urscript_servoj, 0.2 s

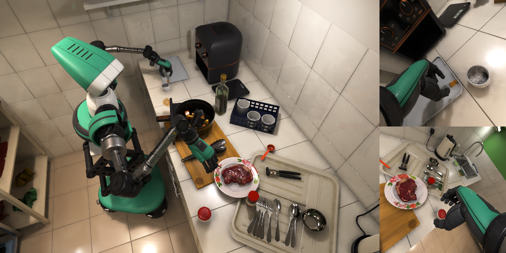R joints 122 93 -79 108 63 -109 58, 391 -532 263, -1 0 -100, 55 -84 0, 54, tips 15 12 124, 21 81 126, 4 81 126, -12 82 122, -27 84 109. L joints 112 89 -106 120 76 -54 23, 475 332 56, -1 0 -100, -98 22 1, 16, tips 15 -25 124, 16 -69 126, 6 -44 74, -10 -40 66, -21 -39 60. Torso joints 242. Base. Camera 171 -998 1123, 20 60 -77, 93 -36 -4
servoj([2.1325, 1.6177, -1.3866, 1.8936, 1.1078, -1.9043, 1.0177]) # right
rq_move(111) # right
set_thumb([0.015, 0.012, 0.124]) # right
set_index([0.021, 0.081, 0.126]) # right
set_middle([0.004, 0.081, 0.126]) # right
set_ring([-0.012, 0.082, 0.122]) # right
set_little([-0.027, 0.084, 0.109]) # right
servoj([1.9512, 1.5519, -1.8481, 2.0921, 1.3336, -0.9478, 0.3966]) # left
rq_move(211) # left
set_thumb([0.015, -0.025, 0.124]) # left
set_index([0.016, -0.069, 0.126]) # left
set_middle([0.006, -0.044, 0.074]) # left
set_ring([-0.010, -0.040, 0.066]) # left
set_little([-0.021, -0.039, 0.060]) # left
set_torso([0.242])
set_base([0.000, 0.000, 0.0000])

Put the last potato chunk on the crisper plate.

servoj([1.8996, 1.5381, -1.8751, 2.1100, 1.2472, -0.8943, 0.4796]) # left
set_index([0.015, -0.069, 0.126]) # left
set_middle([0.006, -0.043, 0.074]) # left
